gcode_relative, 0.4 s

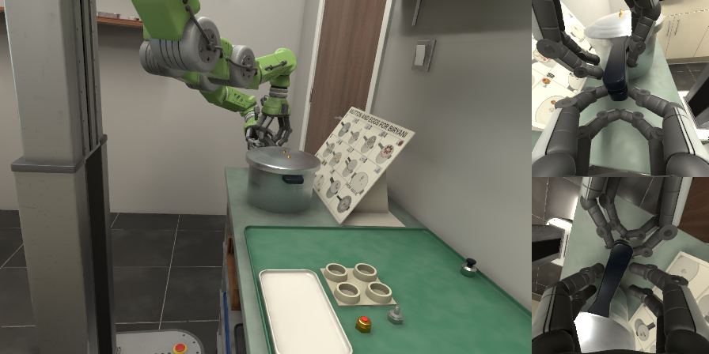R 427 272 136, -1 0 -100, 92 40 -1, 34, tips 18 -30 146, 18 20 144, -18 19 144, -18 -46 146. L 411 324 95, 15 -88 -45, -98 -7 -18, 21, tips 18 16 145, 18 -22 146, -18 -5 141, -18 5 141. Base. Camera 163 -843 409, 21 92 -33, 98 -19 10

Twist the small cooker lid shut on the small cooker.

T1 G91 G1 X0.7 Y-0.1 Z0.5 A-0.2 B0.2 C-0.1 S48.5
T1 M100 (thumb) 0.0 -5.6 0.3
T1 M100 (index) 0.0 5.7 0.8
T1 M100 (middle) 0.0 7.1 1.9
T1 M100 (ring) 0.0 -8.0 1.3
T2 G91 G1 X0.0 Y0.0 Z0.0 A0.0 B0.0 C0.0 S6.7
T2 M100 (thumb) -0.2 4.8 4.7
T2 M100 (index) 0.0 -3.7 3.5
T2 M100 (middle) 0.0 -4.1 3.1
T2 M100 (ring) 0.0 4.1 3.1
